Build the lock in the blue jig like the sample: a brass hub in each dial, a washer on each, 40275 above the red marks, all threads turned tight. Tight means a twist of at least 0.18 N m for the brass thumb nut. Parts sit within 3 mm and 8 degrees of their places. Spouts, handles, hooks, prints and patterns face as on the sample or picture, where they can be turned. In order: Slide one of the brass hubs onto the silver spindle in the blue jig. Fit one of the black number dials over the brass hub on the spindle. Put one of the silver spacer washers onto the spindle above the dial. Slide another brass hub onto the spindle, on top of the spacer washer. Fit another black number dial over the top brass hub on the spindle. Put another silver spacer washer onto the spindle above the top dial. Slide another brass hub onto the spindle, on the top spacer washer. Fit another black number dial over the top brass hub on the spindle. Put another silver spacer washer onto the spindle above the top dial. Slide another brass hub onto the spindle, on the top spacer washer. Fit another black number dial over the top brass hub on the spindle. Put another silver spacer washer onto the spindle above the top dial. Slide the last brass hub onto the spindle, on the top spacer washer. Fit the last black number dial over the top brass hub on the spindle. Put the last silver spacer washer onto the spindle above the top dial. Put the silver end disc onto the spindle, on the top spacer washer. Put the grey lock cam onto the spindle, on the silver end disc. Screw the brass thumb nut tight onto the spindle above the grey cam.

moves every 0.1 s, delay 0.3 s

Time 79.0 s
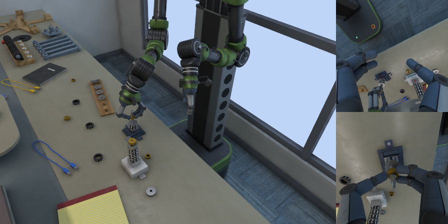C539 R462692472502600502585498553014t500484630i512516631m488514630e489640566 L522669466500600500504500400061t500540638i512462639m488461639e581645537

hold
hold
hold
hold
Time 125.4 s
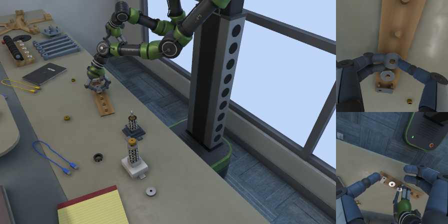C539 R428669595500600500588500452046t500468629i512531630m488531630e518646616 L409703546500600500413500452024t500520629i512480630m488479630e507632532

L542472439500486500500
L545476434500484500500
L546477432500483499500t500496498i500503499
L546478432500483499500
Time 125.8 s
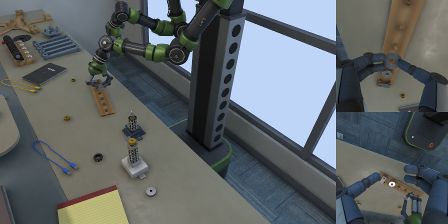C539 R428669595500600500588500452046t500468629i512531630m488531630e518646616 L418692533499600500418499443024t500520629i512480630m488480630e517639526

L546479431500482499500t500495498i500504499m500504499
L546480431500481499500
L546481431499479500500
L545482432499479500500
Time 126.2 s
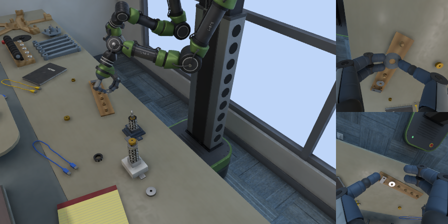C539 R428669595500600500588500452046t500468629i512531630m488531630e518646616 L432685512500600500429500429024t500520629i512480630m488480630e530645519

L543485437499480500500
L539488442500481499500
L533492452500484499500
L527494460500486499500
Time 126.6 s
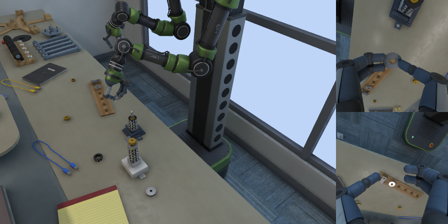C539 R428669595500600500588500452046t500468629i512531630m488531630e518646616 L446680491499600500447500415024t500521629i512480631m488480630e539647515

L521497470499489499500
L515498479499492500500
L509499488
L505499494
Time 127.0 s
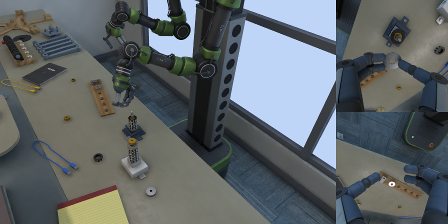C539 R428669595500600500588500452046t500468629i512531630m488531630e518646616 L456678477500600501461501408024t500521629i512480631m488480630e542648513

hold
hold
hold
hold
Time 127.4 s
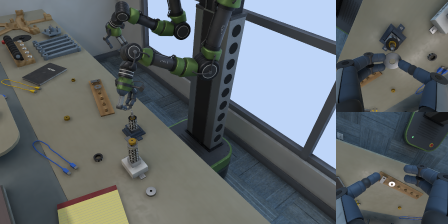C539 R428669595500600500588500452046t500468629i512531630m488531630e518646616 L458677474500600500465500406024t500521629i512480631m488480630e543648513

hold
R497494500 L506500499499500500500
R491490498 L511500497498500499500
R475494495500501500500 L514501496
R458503491500502500500 L513503496498500499500
R443515489 L509507498
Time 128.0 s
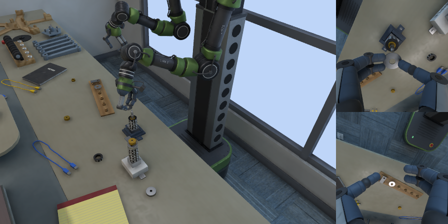C539 R427668595500600500588500452046t500468629i512531630m488531630e516647615 L459678474500600499465499406024t500521629i512480631m488480630e544648513

R435524487500502500500 L505511499499500500500
R433531487500502501500 L502513500
R433535487500503501500 L502514500
R434538487500503501500 L502513501
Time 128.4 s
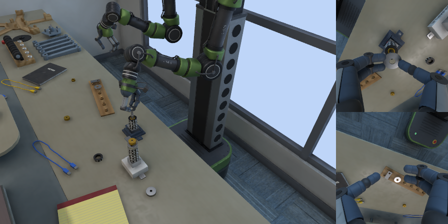C539 R412671591501600500587499451046t500468629i512531630m488531630e502649609 L462679473501600498465498406024t500521629i512480631m488480630e547649514

R435540487499503501500 L501513501
R437541488499503501500 L501514500
R439541488 L501515500
R444538489500502501500 L501513500
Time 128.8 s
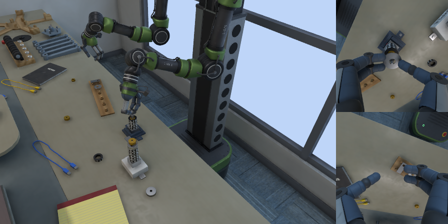C539 R391683587501600500585499448046t500468629i512531630m488531630e485649603 L462684473501600497465498406024t500521629i512480631m488480630e549649514

R451534490500502501500 L501511500
R460530492 L501510500
R469526493500502501500 L501508500
R478521495 L501505500
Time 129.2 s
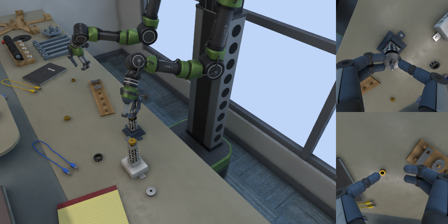C539 R372696583501600500584499446046t500468629i512531630m488531630e469646599 L462688473501600497465498406024t500520629i512480631m488480630e550649515

R486515497
R493509499 L501501500
R498505500500500501500
hold
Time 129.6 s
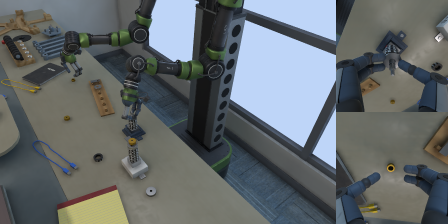C539 R364703581501600500583499444046t500468629i512531630m488531630e460643596 L462690473501600497465498406024t500520629i512480631m488480630e550649515

hold
hold
hold
Lt500497499i500502499m500502500
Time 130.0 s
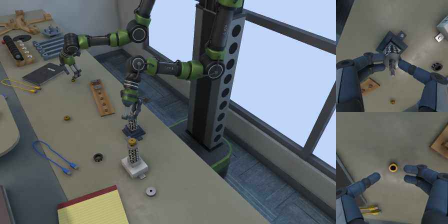C539 R363705581500600500583500444046t500468629i512531630m488531630e460642596 L462691473501600497465498406024t500520629i512480631m488480630e550649515

Lt500501500i500501500m500501500
Lt500502500i500498500m500498500
Lt500503500i500497500m500497500
Lt500504500i500495500m500495500
Lt500508500i500492500m500492500
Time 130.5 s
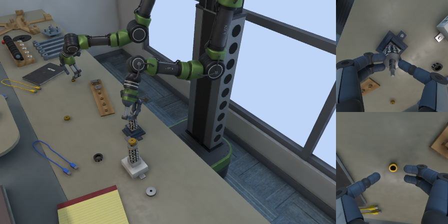C539 R363705581500600500583500444046t500468629i512531630m488531630e460642596 L462690473501600497465498406025t500521629i512480631m488480631e550649515

Lt500515508i500485508m500485508
Li500486508
Lt500510508
Lt500504503m500496502
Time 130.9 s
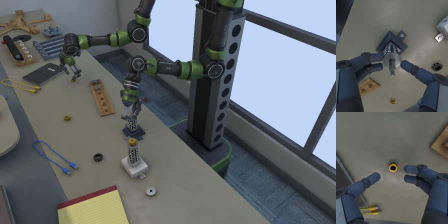C539 R363705581500600500583500444046t500468629i512531630m488531630e460642596 L462690473501600497465498406041t500530631i512471633m488471632e550649515

L501494500i500499501
L501484500
L505470500
L513457499500499500500
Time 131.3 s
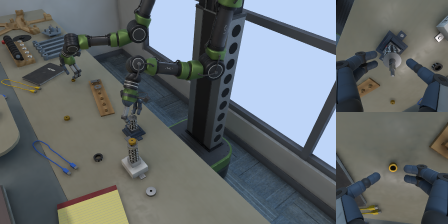C539 R363705581500600500583500444046t500468629i512531630m488531630e460642596 L462690473501600497465498406060t500539638i512462639m488462639e550649515

L530455496500497500500
L550461493501494500500
L567472491501492500500
L578479490501490500500
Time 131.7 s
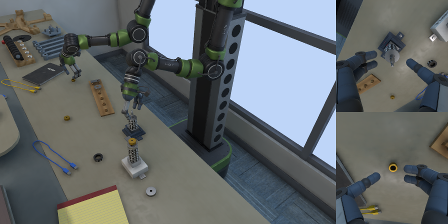C539 R363705581500600500583500444046t500468629i512531630m488531630e460642596 L465679472501600497466498406061t500539638i512461639m488462639e550649515

L582483489501488500500
L582484489501486500500
R501499500 L579486490501484500500
L573489491501483500500
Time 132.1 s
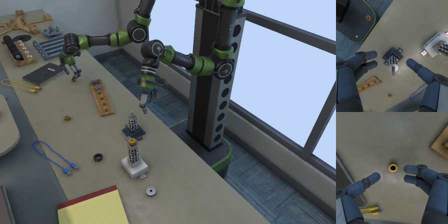C539 R363705581500600500583500444046t500468629i512531630m488531630e460642596 L487671470500600498475499403061t500539638i512461639m488462639e565649520

L564492492500484500500
L554497493500485499500
L541501495500488499500
L528506496500491499500
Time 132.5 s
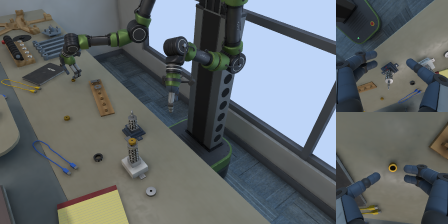C539 R363705581500600500583500444046t500468629i512531630m488531630e460642596 L511668467499600500492500400061t500539638i512461639m488462639e577647530

L517508498
L509506499500497500500
hold
hold
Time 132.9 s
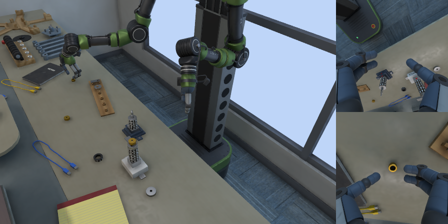C539 R363705581500600500583500444046t500468629i512531630m488531630e460642596 L521669466500600500503500400061t500539638i512461639m488462639e581645536

hold
R501505500t500504500i500496500m500496500
R501512500t500505500i500495500m500495500
R501517500t500505500m500495500
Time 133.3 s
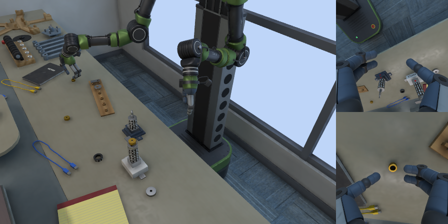C539 R363705581500600500583500444046t500468629i512531630m488531630e460642596 L522669466500600500504500400061t500539638i512461639m488462639e581645537

R501518500t500505500i500495500m500495500
R501515500t500505500i500495500m500495500
R501512500t500505500i500495500m500495500
Rt500505500i500495500m500495500
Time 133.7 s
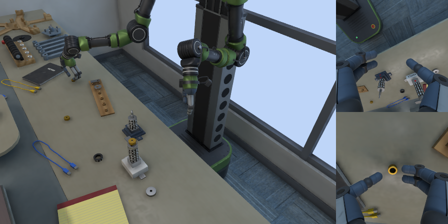C539 R363709580500600500583500444035t500473629i512526630m488526630e459642596 L522670466500600500504500400061t500539638i512461639m488462639e581645537

Rt500505500i500495500m500495500
Rt500505500i500495500m500495500
Rt500505500i500495500m500495500
Rt500505500i500495500m500495500
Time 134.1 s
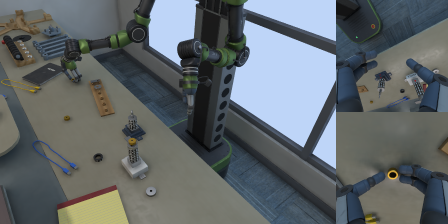C539 R363712580500600500583500444023t500480629i512520630m488520630e459642596 L522670466500600500504500400061t500539638i512461639m488462639e581645537

Rt500505500i500495500m500495500
Rt500499500i500501500m500495500
Rt500502499i500499499m500500499
R501498500t500504497i500497498m500498498
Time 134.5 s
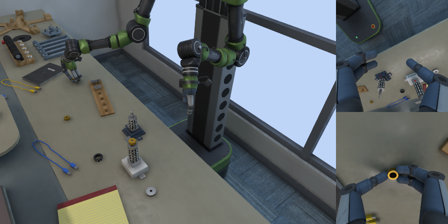C539 R363712580500600500583500444014t500484630i512516631m488515631e459642596 L522670466500600500504500400061t500539638i512461639m488462639e581645537

R501490500t500504498i500498499m500500499
R502479499
R508466492500498500500
R516457483500496500500m500498499
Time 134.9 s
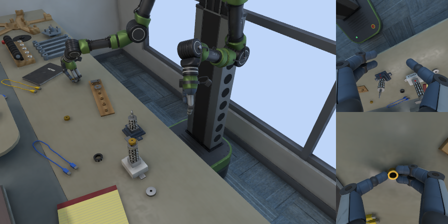C539 R363712580500600500583500444014t500484629i512516630m488515630e459642596 L522670466500600500504500400061t500539638i512461639m488462639e581645537

R529461468500491500500
R541469455500488500500
R549478446500485500500i500497499
R552482442500484500500t500503499
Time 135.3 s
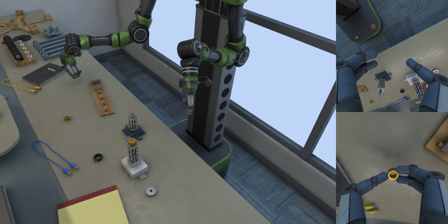C539 R367701576500600500585500448014t500484629i512516631m488515630e463644596 L522669466500600500504500400061t500539638i512461639m488462639e581645537

R554484440500483500500m500497499
R554484440500482499500
R554484440499481499500
R553484440499481499500
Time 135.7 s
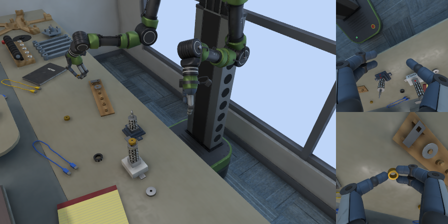C539 R383694559499600500593501462014t500485629i512516631m488515630e474646595 L522670466500600500504500400061t500539638i512461639m488462639e581645537

R554485441499480499500
R553484441500480500500
R554484441500480500500
R554484440499480500500
